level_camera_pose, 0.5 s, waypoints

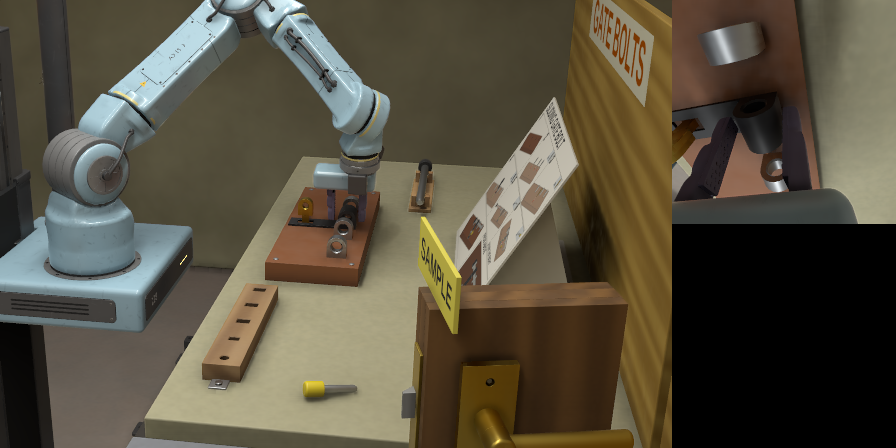R 52 554 1578, 1 99 16, 99 1 -12, 42. Camera 610, 1 34 94, 100 -2 0
R513638645501599516599501488042

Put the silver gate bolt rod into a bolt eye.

R516625651502599517599500487029
